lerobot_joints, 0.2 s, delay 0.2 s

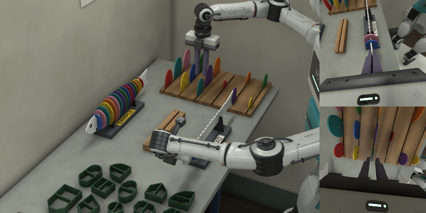R joints 97 64 -94 82 -87 92 -48, 491 -439 976, -1 0 -100, -91 42 1, 20. L joints 81 23 -88 46 130 -86 -96, 546 82 942, -29 -64 -71, -91 41 0, 3. Torso joints 382. Base. Camera 563 1424 2007, 4 -84 -54, -100 -5 0
{"right_j1.pos": 96.7, "right_j2.pos": 64.3, "right_j3.pos": -94.3, "right_j4.pos": 82.2, "right_j5.pos": -87.2, "right_j6.pos": 92.4, "right_j7.pos": -47.6, "right_grip.pos": 15, "left_j1.pos": 81.2, "left_j2.pos": 23.3, "left_j3.pos": -88.0, "left_j4.pos": 46.2, "left_j5.pos": 130.1, "left_j6.pos": -86.3, "left_j7.pos": -95.7, "left_grip.pos": 2, "t1.pos": 382.1, "forward.pos": 0.0, "left.pos": 0.0, "turn_left.pos": 0.0}

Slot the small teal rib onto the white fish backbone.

{"right_j1.pos": 95.8, "right_j2.pos": 64.6, "right_j3.pos": -94.6, "right_j4.pos": 82.2, "right_j5.pos": -87.8, "right_j6.pos": 91.3, "right_j7.pos": -48.1, "right_grip.pos": 16, "left_j1.pos": 81.2, "left_j2.pos": 23.2, "left_j3.pos": -88.0, "left_j4.pos": 46.0, "left_j5.pos": 130.1, "left_j6.pos": -86.5, "left_j7.pos": -95.9, "left_grip.pos": 0, "t1.pos": 382.1, "forward.pos": -0.1, "left.pos": 0.0, "turn_left.pos": 0.0}
